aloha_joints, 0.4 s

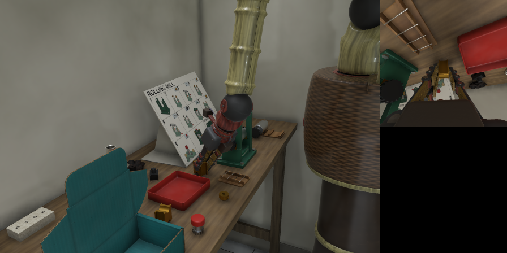R joints -56 40 38 92 -86 34 -17, 447 344 42, 53 -23 -82, 40 92 0, 27. Torso joints 386. Camera -4 1128 490, 50 -80 -33, -85 -52 -5
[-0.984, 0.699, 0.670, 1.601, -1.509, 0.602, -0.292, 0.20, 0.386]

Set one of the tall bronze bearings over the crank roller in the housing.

[-0.966, 0.572, 0.713, 1.667, -1.598, 0.565, -0.234, 0.10, 0.386]
